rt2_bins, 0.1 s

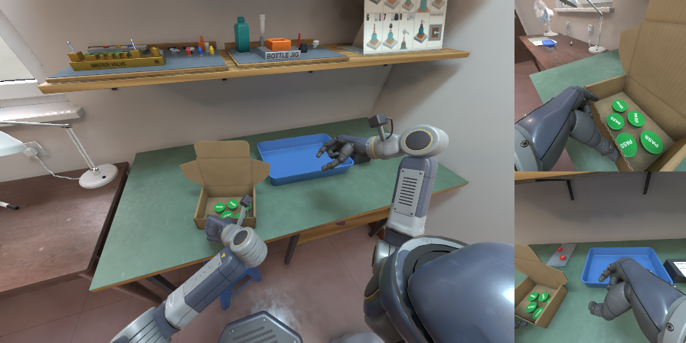R 461 -344 261, 17 62 -76, 97 -26 1, 28, tips 15 17 124, 15 77 125, 7 43 75, -10 41 66, -22 39 60. L 457 -1 70, 58 -22 -78, -42 -90 -6, 73, tips 14 14 122, 16 -104 124, 6 -44 74, -10 -40 66, -22 -39 59. Base. Head -16 44. Camera 112 -25 623, 69 -20 -70, -28 -96 0

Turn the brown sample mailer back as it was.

0 128 128 128 128 128 128 180 128 128 128 128 128 128 128 128 128 128 128 128 128 128 128 127 131 128 127 128 141 69 129 126 129 127 127 128 128 128 128 128 128 128 128 128 128 128 128 128 128 128
